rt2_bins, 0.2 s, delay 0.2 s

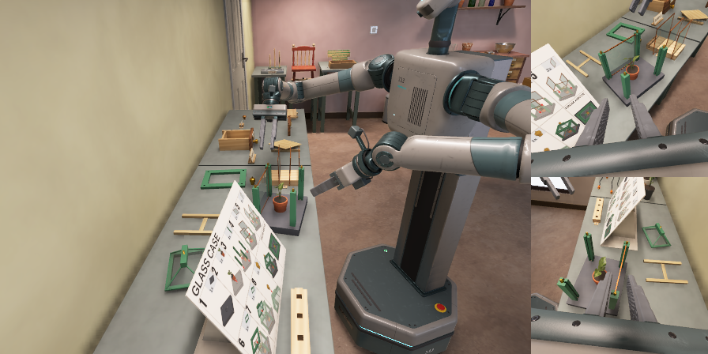R 617 -152 249, 33 64 -69, 89 -45 0, 28. L 561 188 243, 31 -66 -69, -90 -43 -1, 40. Base. Camera 936 887 724, -25 -84 -49, -95 30 -4

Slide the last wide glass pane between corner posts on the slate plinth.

0 108 99 115 128 128 132 199 128 128 128 128 128 128 176 128 128 128
